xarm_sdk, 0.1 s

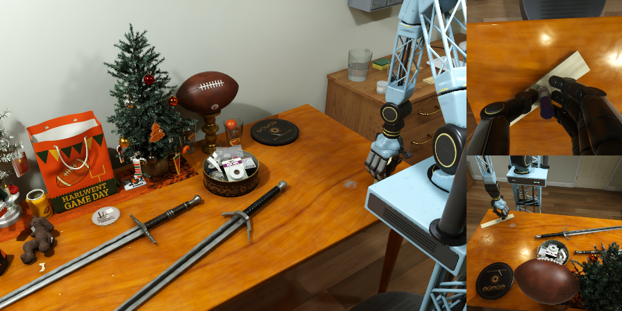R 408 -142 49, 0 0 -100, 9 100 0, 21, tips 0 -22 175, 30 16 177, 0 23 178, -30 16 177. Camera -437 1012 1060, 71 -41 -57, -52 -85 -3
arm.set_servo_cartesian([408.1, -142.4, 49.2, -179.9, -0.1, 174.7])
arm.set_gripper_position(119)
arm.move_thumb(0.0, -22.0, 174.8)
arm.move_index(30.3, 16.4, 177.0)
arm.move_middle(0.0, 22.5, 178.4)
arm.move_ring(-30.3, 16.1, 176.8)

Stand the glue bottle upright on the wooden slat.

arm.set_servo_cartesian([407.9, -141.8, 47.7, -179.8, -0.1, 174.7])
arm.set_gripper_position(112)
arm.move_thumb(0.0, -22.0, 173.8)
arm.move_index(30.3, 16.7, 177.1)
arm.move_middle(0.0, 23.5, 178.4)
arm.move_ring(-30.3, 17.1, 176.8)
